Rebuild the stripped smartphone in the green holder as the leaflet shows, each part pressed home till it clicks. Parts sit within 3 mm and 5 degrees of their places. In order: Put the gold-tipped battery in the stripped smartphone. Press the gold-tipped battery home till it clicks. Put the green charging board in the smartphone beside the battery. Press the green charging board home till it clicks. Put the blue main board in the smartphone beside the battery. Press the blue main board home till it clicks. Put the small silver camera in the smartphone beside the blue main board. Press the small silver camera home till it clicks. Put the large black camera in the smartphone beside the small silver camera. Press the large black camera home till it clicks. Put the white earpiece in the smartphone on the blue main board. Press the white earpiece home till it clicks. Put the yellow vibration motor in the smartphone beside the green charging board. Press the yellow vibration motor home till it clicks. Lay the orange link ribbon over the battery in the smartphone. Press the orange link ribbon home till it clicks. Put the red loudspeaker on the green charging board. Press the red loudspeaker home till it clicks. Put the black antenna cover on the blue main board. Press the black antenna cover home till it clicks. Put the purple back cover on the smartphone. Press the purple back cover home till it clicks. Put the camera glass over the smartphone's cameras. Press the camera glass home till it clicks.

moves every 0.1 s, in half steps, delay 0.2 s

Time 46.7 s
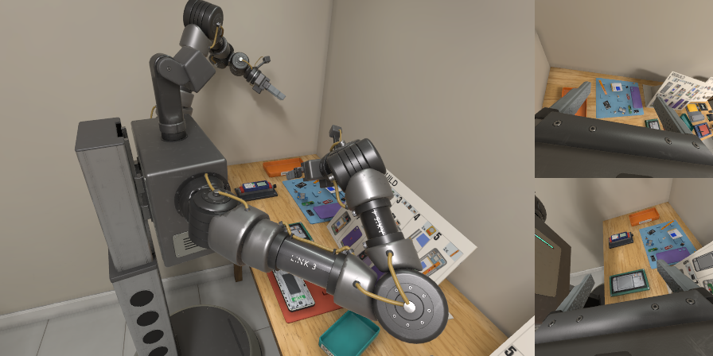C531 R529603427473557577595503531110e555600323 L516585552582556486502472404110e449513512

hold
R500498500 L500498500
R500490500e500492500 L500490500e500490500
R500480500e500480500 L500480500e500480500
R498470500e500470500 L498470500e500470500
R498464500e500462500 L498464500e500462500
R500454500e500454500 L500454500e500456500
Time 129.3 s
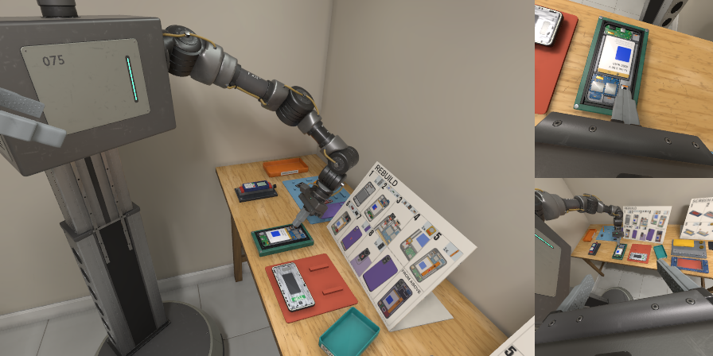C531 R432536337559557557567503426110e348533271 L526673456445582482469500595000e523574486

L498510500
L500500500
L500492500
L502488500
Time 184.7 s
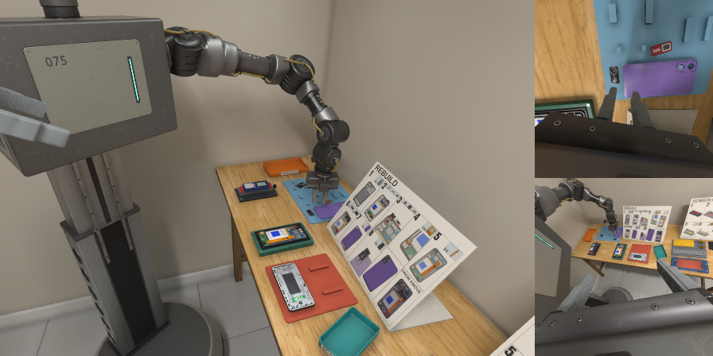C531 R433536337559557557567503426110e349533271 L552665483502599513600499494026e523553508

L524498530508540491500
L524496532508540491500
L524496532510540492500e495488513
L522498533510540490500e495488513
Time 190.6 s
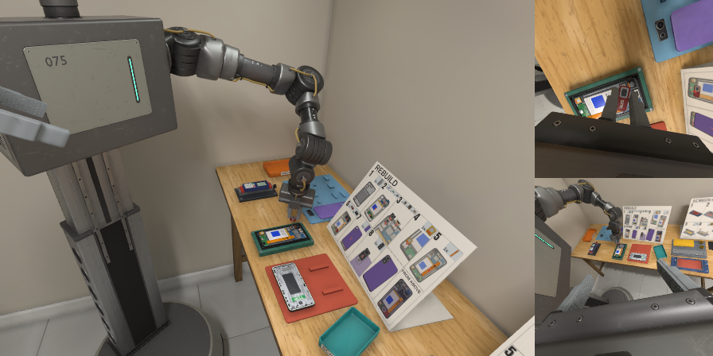C531 R433536337559557556567503426110e349533271 L521663453494597522598510482019e529561484

L438502463519462498500e508498402
L443502470521464496500e502502404
L448504473522466494500e497504407
L453516478522468490500e488516410
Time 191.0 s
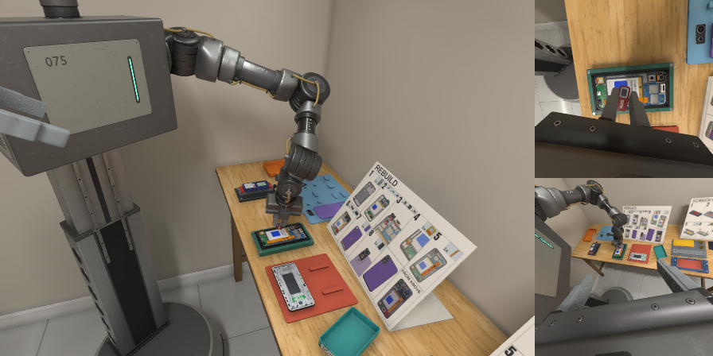C531 R433536337559557556567503426110e349533271 L509663444488595530599510509019e531561465

L463526482520472490500e483526425
L476538489514482493500e480534449
L489542496
L496530499500498498500
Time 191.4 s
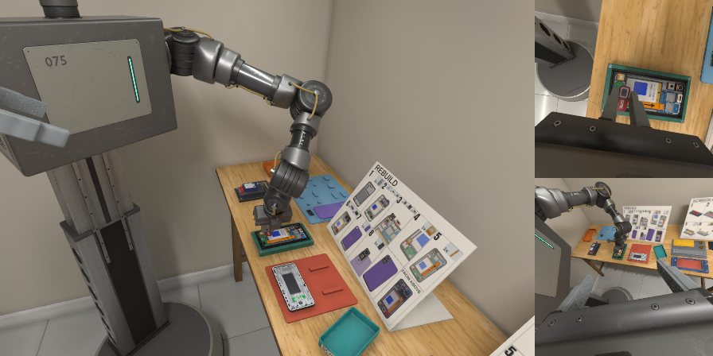C531 R433536337559557556567503426110e349533271 L500667440486590541596501529019e529565451

hold
hold
hold
L500500500
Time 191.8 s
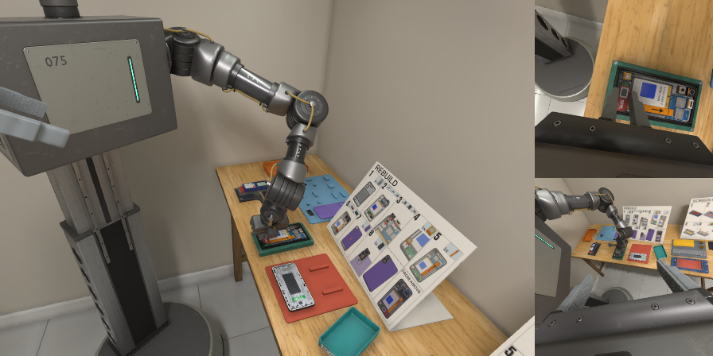C531 R433536337559557556567503426110e349533271 L500672440486590542595500531019e527568450

hold
hold
hold
L500506500
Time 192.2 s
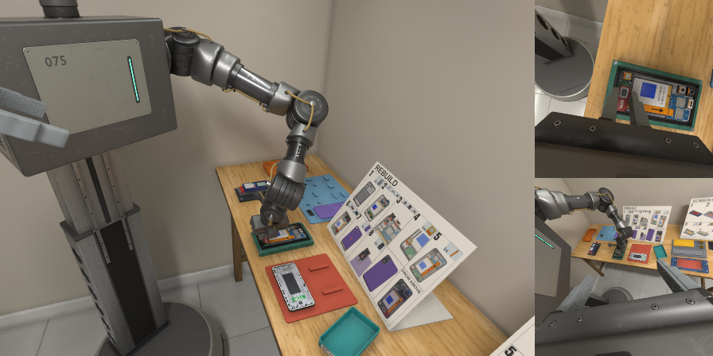C531 R433536337559557557567503426110e349533271 L500672440486590542595500531019e527568450

L500512500502498500500
hold
L500506500500500500510
L500500500498500500507
hold
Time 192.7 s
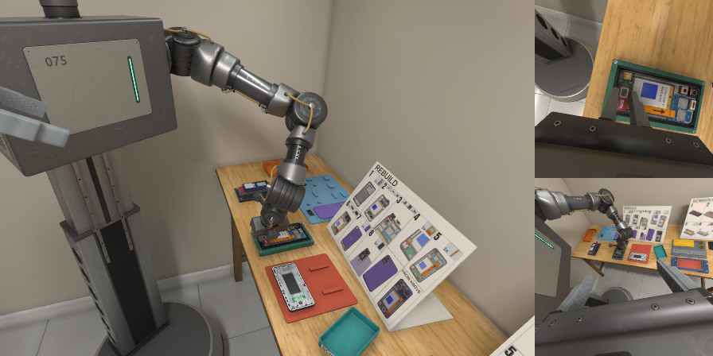C531 R433536337559557556567503426110e349533271 L500673440486589543595500532019e527569449

L500500500500500500500
L500500500
L500494502
L499488504
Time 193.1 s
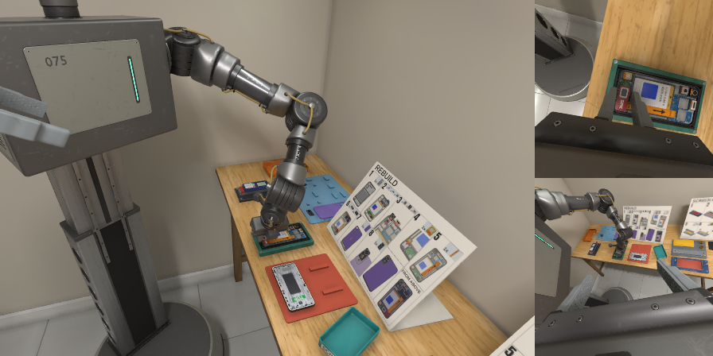C531 R433536337559557556567503426110e349533271 L500673439486590542595500532026e527569449

hold
L500494502
hold
hold
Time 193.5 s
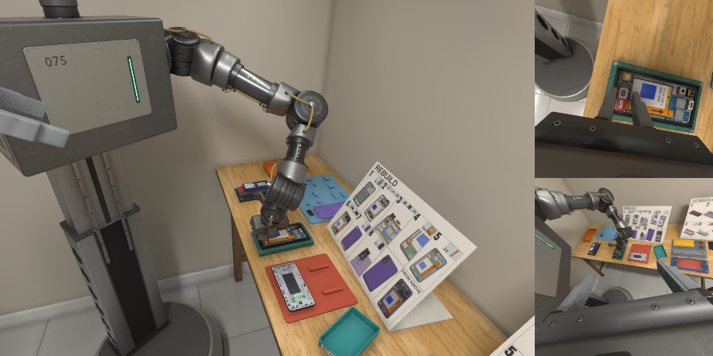C531 R433536337559557557567503426110e349533271 L499672440486590542595500532026e527568450

hold
L500500500500500500474
hold
hold
hold
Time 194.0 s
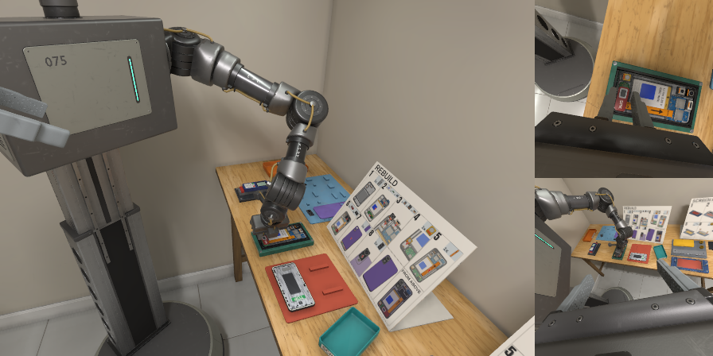C531 R433536337559557557567503426110e349533271 L500672440486590542595500532024e527568450

hold
hold
L498504500
L498512502
L498520502
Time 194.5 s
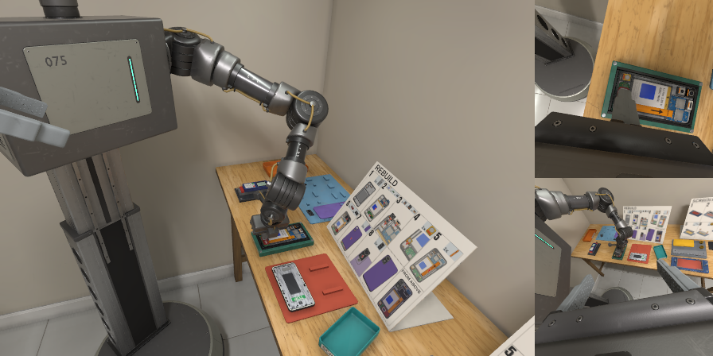C531 R433536337559557557567503426110e349533271 L500672440486590542595500532000e527568450

L499526504
L499526504498500500500
hold
hold
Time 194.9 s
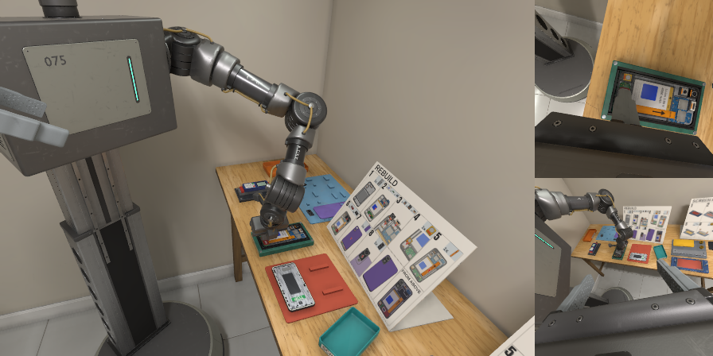C531 R432536337559557557567503426110e348533271 L499673440486589543595500531000e526569450

hold
hold
L500514502
L500504502
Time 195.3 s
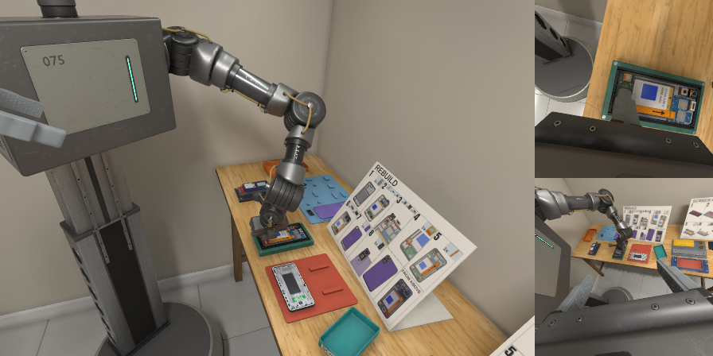C531 R432536337559557557567503426110e348533271 L499673440487590542595500531000e527569450

L500494500
L500488500
L500494498
L498506500
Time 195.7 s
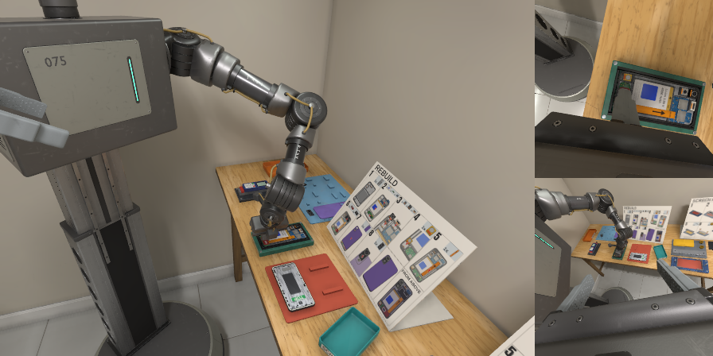C531 R433536337559557556567503426110e349533271 L499673440486590542595500531000e527569451

L498510500
hold
hold
L502482500
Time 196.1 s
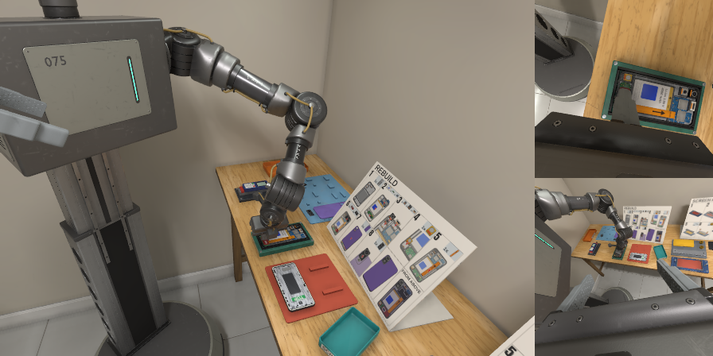C531 R433536337559557556567503426110e349533271 L499673440486590542595500531000e527569450

L502462502500500500540
L507448516500498500540e520460523
L515450538500494500540e522458543
L528466569500490500540e521462574
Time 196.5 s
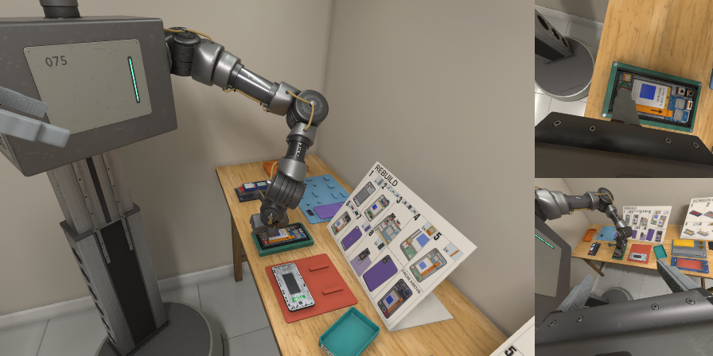C531 R433536337559557557567503426110e349533271 L499669440486590542595500531000e529565452

L538484594500488500537
L544496611500486500500
L546498614500486500500
L545500616500486500500
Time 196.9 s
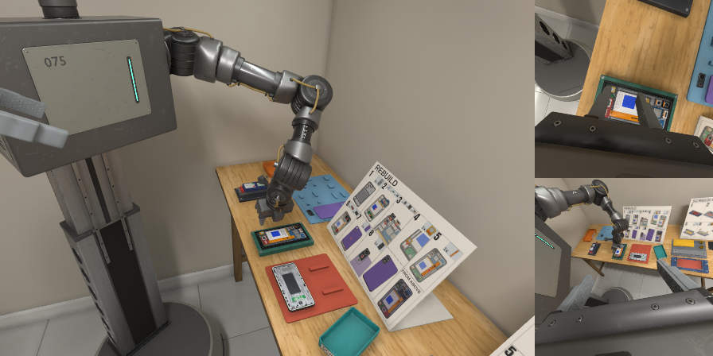C531 R433536337559557557567503426110e349533271 L505663454484590540593500538058e532559470

L544500611500486500500
L544500611500484500500e485474593
L545500609500484500500e482472584
L546500612500486500500e480476578
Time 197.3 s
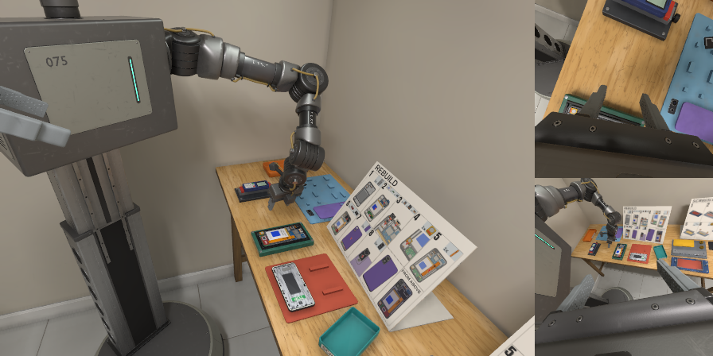C531 R433536337559557557567503426110e349533271 L514663476479590539588500547059e530554491

L546500612500486500500e471488582
L546500614500486498500
L546500614500486498500
L546500612500486498500
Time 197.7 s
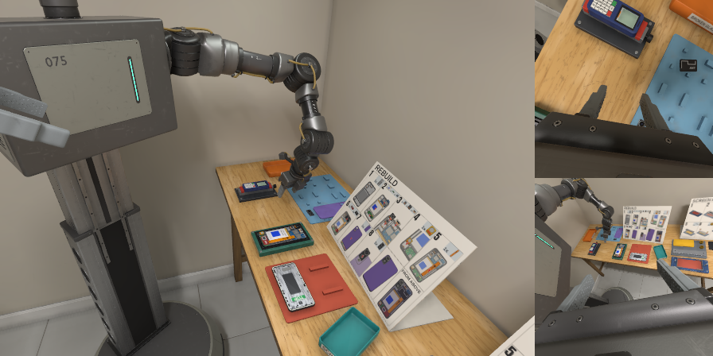C531 R433536337559557557567503426110e349533271 L522663498475590536583501555059e525550506

L547500610500486500500
L545500607500486500500
L545506607500486500500
L536524591502488498500
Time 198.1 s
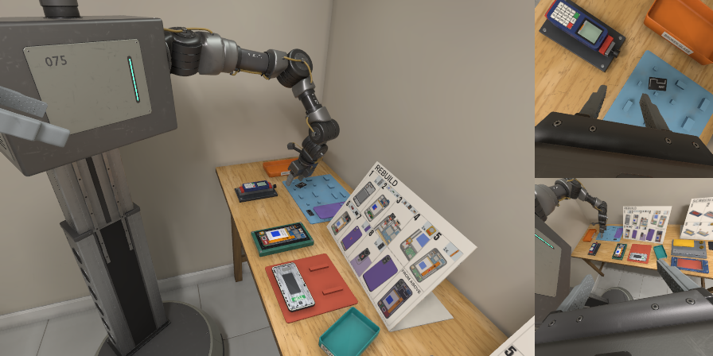C531 R433536337559557556567503426110e349533271 L531663520472590533578501563059e521550514

L529544567502492498500
L517552538
L509550516500498500500
L501532504
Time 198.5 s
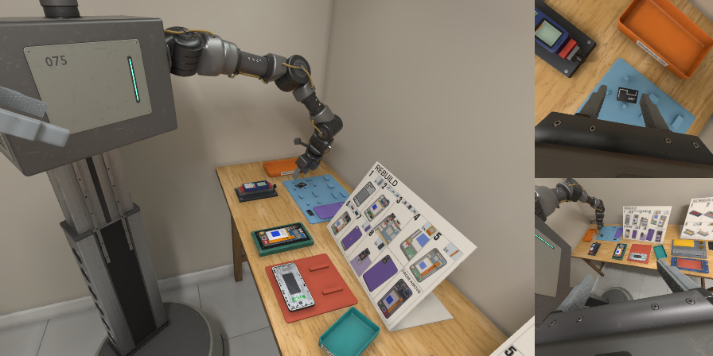C531 R433536338559557556567503426110e349533271 L538668537470590532573500569059e521558510

hold
hold
hold
hold
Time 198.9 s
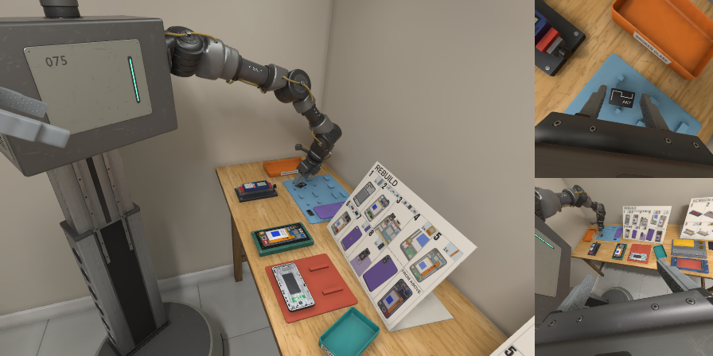C531 R433536337559557556567503426110e349533271 L538674538469590532572500569059e520563507

hold
hold
L502510498
L502522498
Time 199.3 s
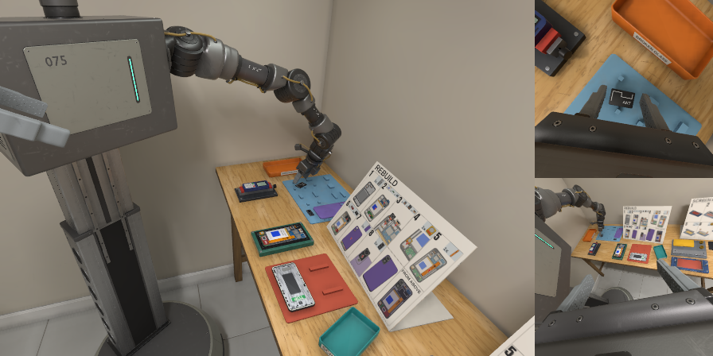C531 R433536337559557556567503426110e349533271 L538674538469590532572500569059e520563507

L500528498
L500526498
L500516500
hold
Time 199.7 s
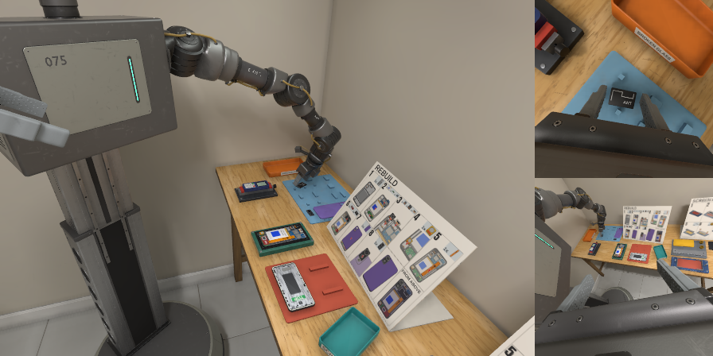C531 R433536337559557556567503426110e349533271 L539678538469590532572500569059e520568504

hold
hold
L500500500500500500495
hold
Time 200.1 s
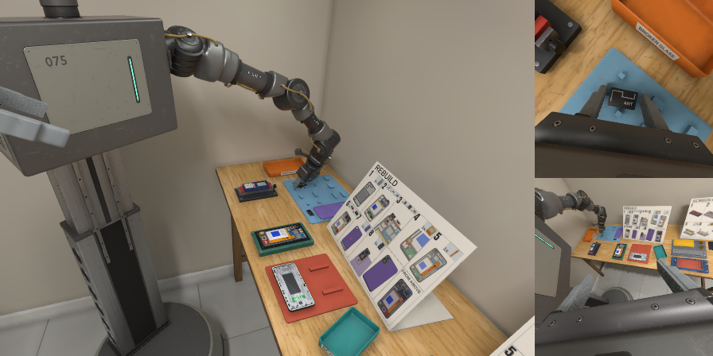C531 R433536337559557556567503426110e349533271 L538679538469590532572500569059e520569503

hold
hold
L500500500500500500495
hold
L500500500500500500495
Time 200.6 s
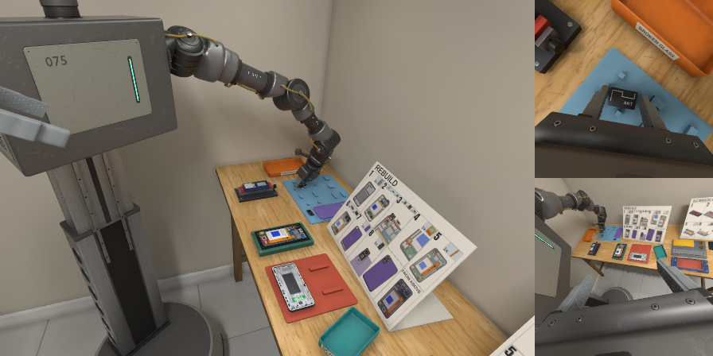C531 R433536337559557556567503426110e349533271 L539679538469590532572500569049e520569503

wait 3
L500500500500500500495
hold
hold
L498480500
L498458498
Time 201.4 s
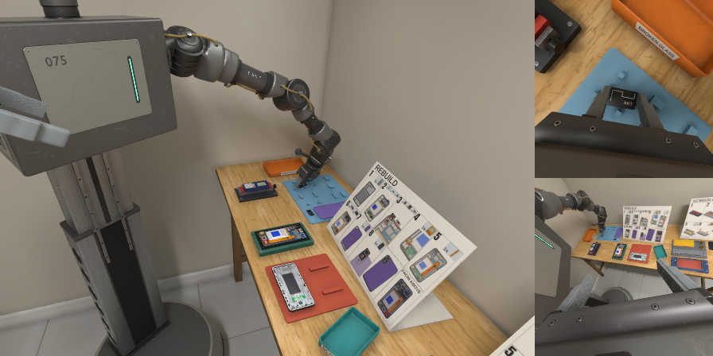C531 R433536337559557556567503426110e349533271 L539679538469590532572500569047e520569503

L501440496500502498500
L498436489500506500500
L497440475500518500500
L494452460500528500500
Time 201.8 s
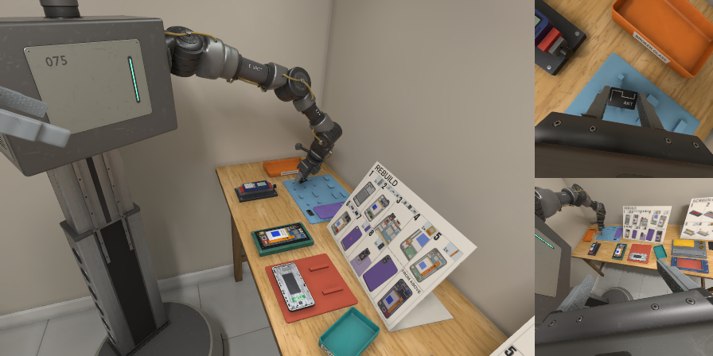C531 R433536337559557557567503426110e349533271 L539669537471590533574500568047e521558510

L493470445500536500500
L492486439500540502500
L493496437500542502500
L493500435500542500500
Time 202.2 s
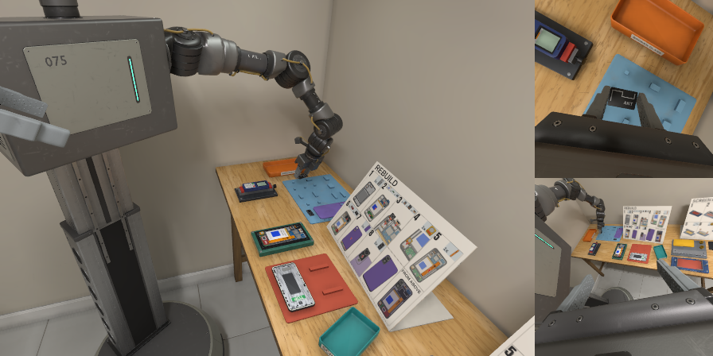C531 R433536337559557557567503426110e349533271 L537663528478590538587500550047e520550514

L493500437500542500500
L493500435500542500500
L493500437500542500500
L493502435500542500500
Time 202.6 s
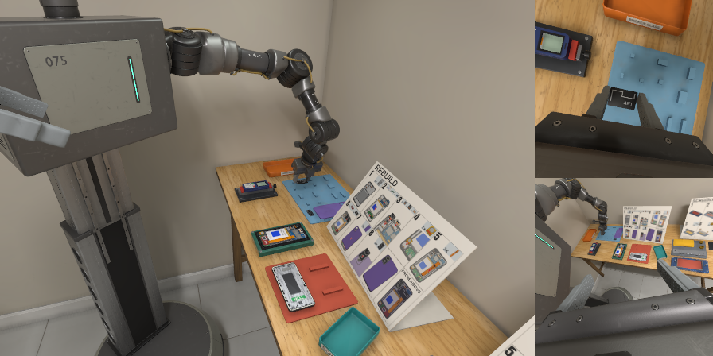C531 R433536337559557556567503426110e349533271 L536662515490590543597500523047e522550512

L493500435500542500500e514504470
L493500435500542500500e518502463
L493500437500542500500
L491500435500542502500
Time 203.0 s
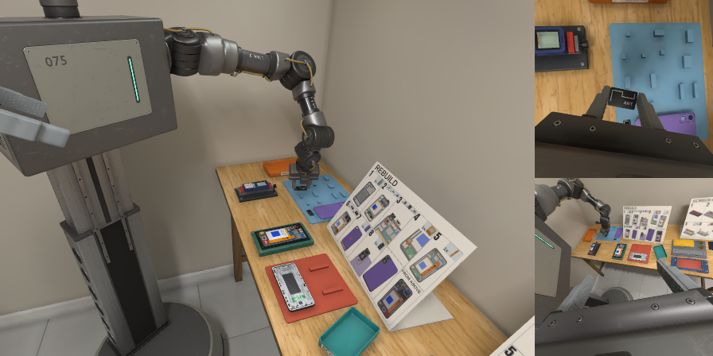C531 R433536337559557556567503426110e349533271 L535663502503590544600500495047e525550506

L491500435500542500500
L493500433500542500500
L493500433500542500500
L493500433500542500500
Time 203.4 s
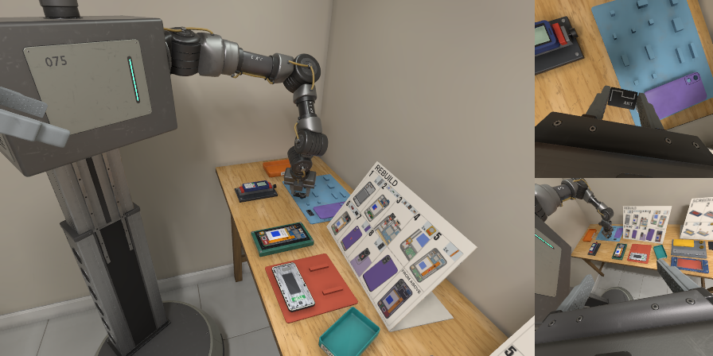C531 R433536337559557556567503426110e349533271 L534663490515590541594500467047e528552498

L492500433500542500500
L492500433500542500500
L491500435500542500500
L492500433500542500500e510508453
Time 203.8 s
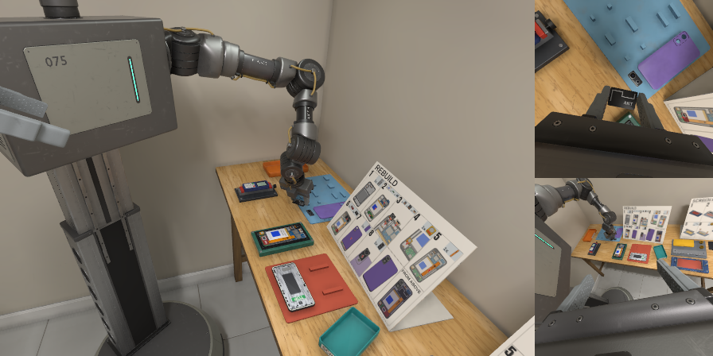C531 R433536337559557556567503426110e349533271 L532663476526590536581500442047e530555490

L490500432500542500500e508508451
L492500431500542500500e508506453
L492502431500542500500e505508458
L492504431498544500500e499514467
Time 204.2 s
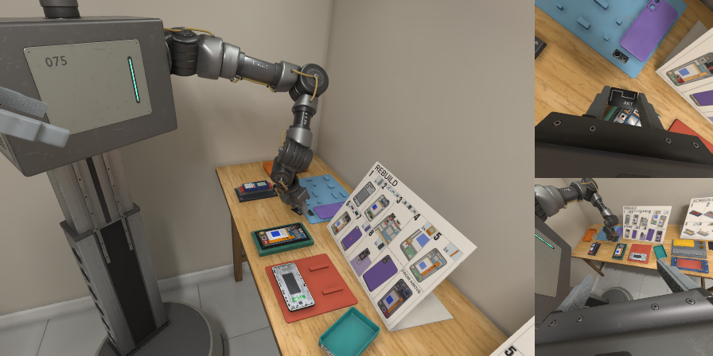C531 R433536337559557556567503426110e349533271 L531663463535590527561500421047e531556481

L489516434498542500500e494526478
L490530439500538500500e492534478
L492542458500526500500
L497542477500514500500
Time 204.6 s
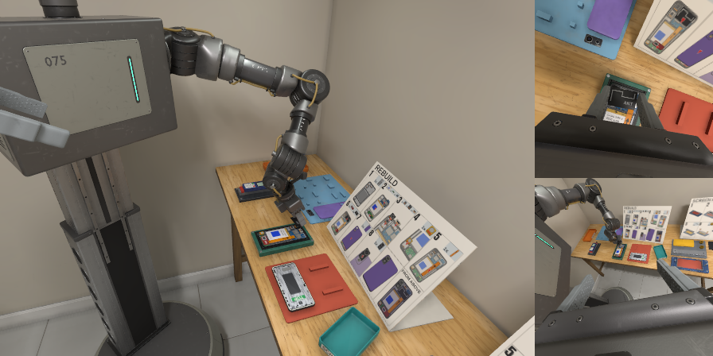C531 R433536337559557557567503426110e349533271 L529665450541590517537500407047e531561475

L500528492
hold
L500502500
hold
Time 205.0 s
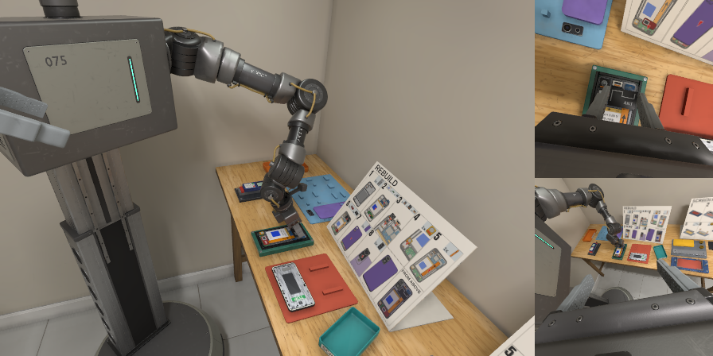C531 R433536337559557556567503426110e349533271 L529671447542590514531500405047e530565473

hold
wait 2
L500506502500500502500
L497510504
L497510504
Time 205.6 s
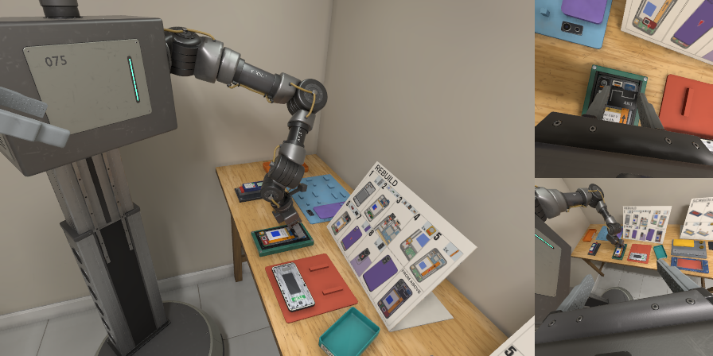C531 R433536337559557557567503426110e349533271 L529672447542590514531500405047e530565473

L498504502498500500510
L500502500500500500507
hold
hold
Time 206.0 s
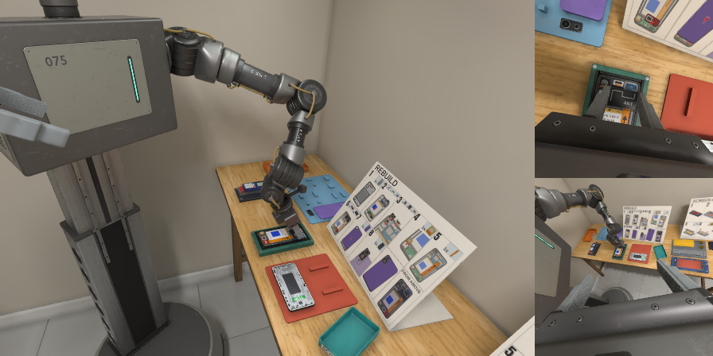C531 R433536337559557556567503426110e349533271 L528673448541590514531500405055e529565474

L500498500
L502494500
L502490500
L502492500
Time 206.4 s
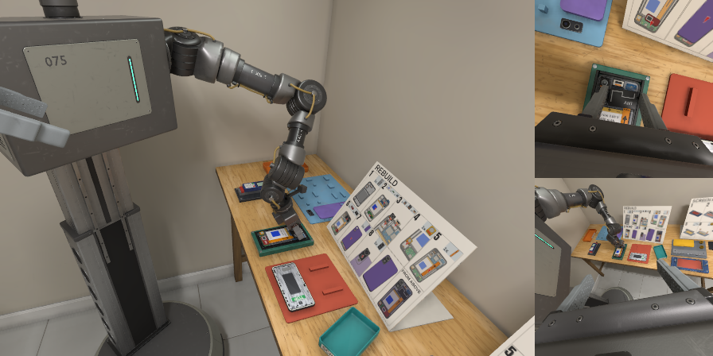C531 R433536337559557557567503426110e349533271 L529673448541590514531500405054e529565474

hold
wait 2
L500500500500500498460
L500500500500500498460
L500500500500500500460
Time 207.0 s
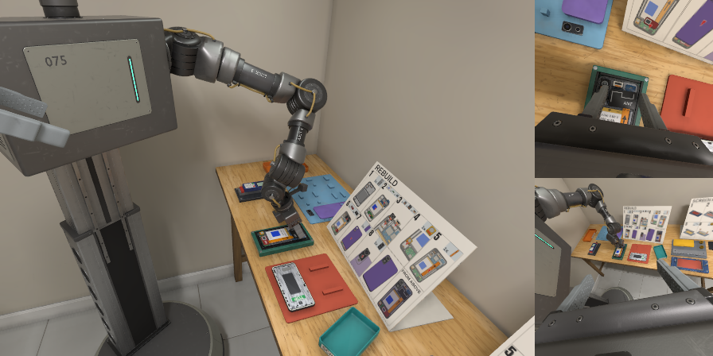C531 R433536337559557557567503426110e349533271 L529672448541590514531500405054e530565474

L500500500500500500460
L500500500500500500468
hold
hold
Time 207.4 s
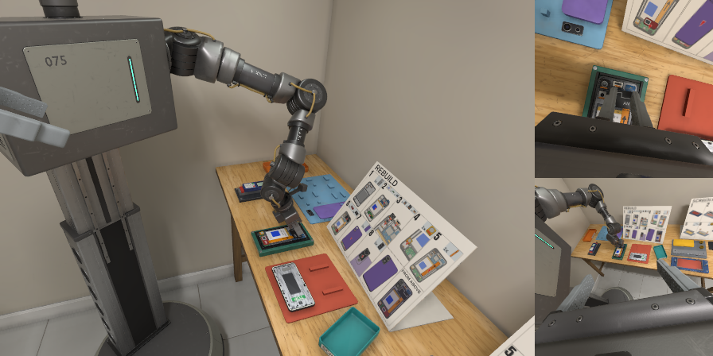C531 R433536337559557557567503426110e349533271 L529672448542590514531500405010e529565474

hold
L498502500500498500500
L498506502500492500500
L498508500500492500500
L500506500500494500500
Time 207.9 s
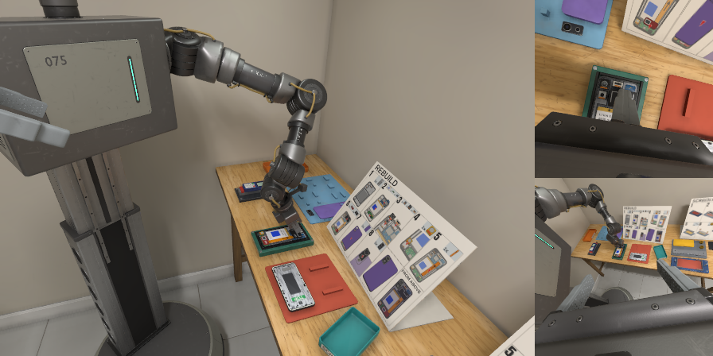C531 R433536337559557556567503426110e349533271 L529672448542590514532500405000e529565473

L500502500500500500500
L500502500500506500500
L502502500500508500500
L502502500500506500500
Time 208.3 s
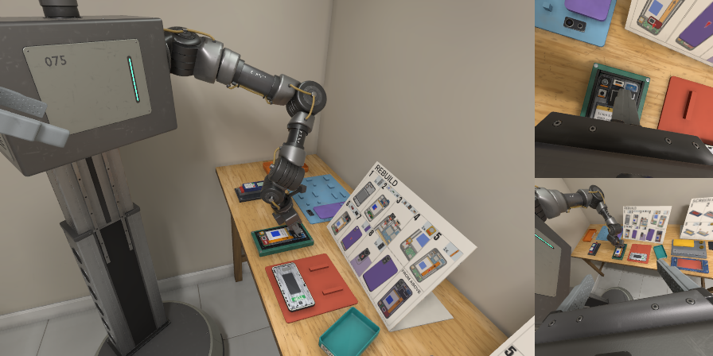C531 R433536337559557557567503426110e349533271 L529673448541590516535500406000e529566473

L502506500
L502512500
L504518503
L504524503
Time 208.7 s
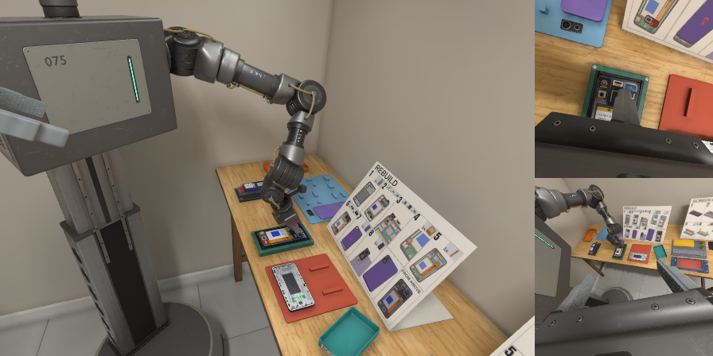C531 R433536337559557557567503426110e349533271 L529673448542590514532500405000e529566473

L504526501
hold
hold
hold
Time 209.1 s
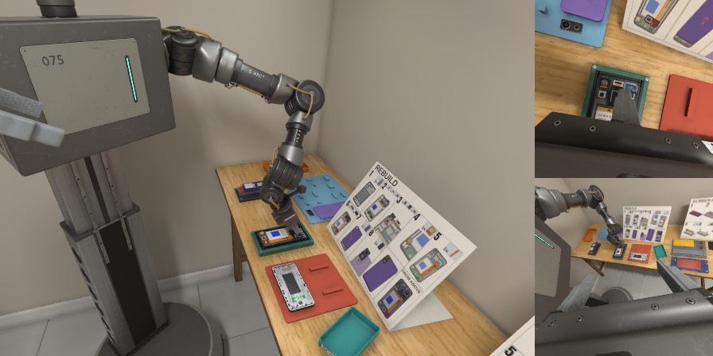C531 R431536337560557557567503426110e348533271 L529673448543589514531500405000e529566473

L504514501
L502504500
L502494500
L500488500
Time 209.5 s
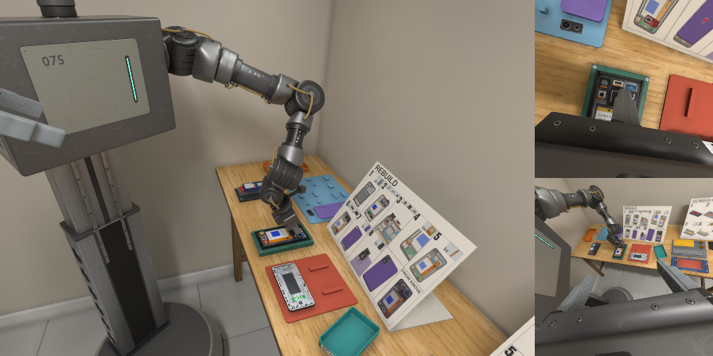C531 R432536337559557556567503426110e348533271 L529673448542589514532500405000e529566473

L500494500
L496506501
hold
L500506500
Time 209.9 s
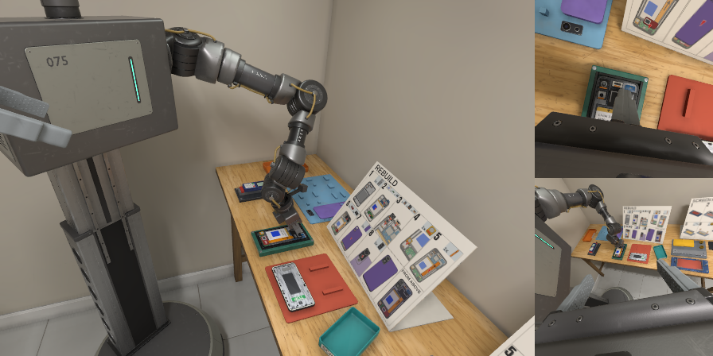C531 R433536337559557556567503426110e349533271 L529672448542590514532500405000e529566474

hold
hold
hold
L502484500e506486499
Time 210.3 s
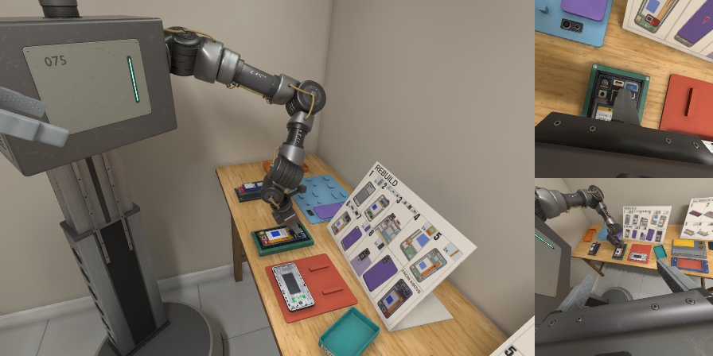C531 R433536337559557556567503426110e349533271 L528673448542590514531500405000e529566474

L504466503498500500540
L518454514500500498540
L532458531501500494540
L554470554504500489540
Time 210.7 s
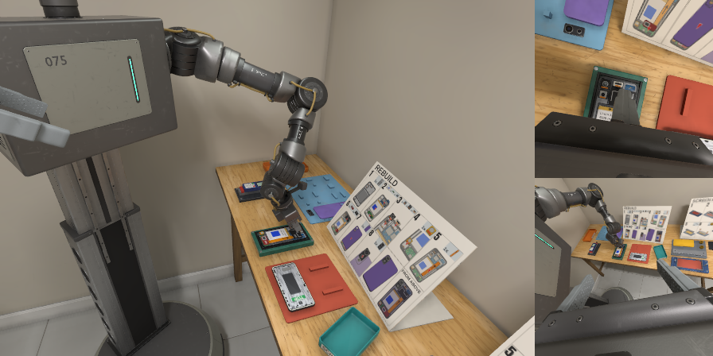C531 R433536337559557557567503426110e349533271 L530668448542590514531500405000e530562475

L571484572505502487540e490478588
L581496580505502485540
L585498583503500484540
L585498583503500484533e476484585
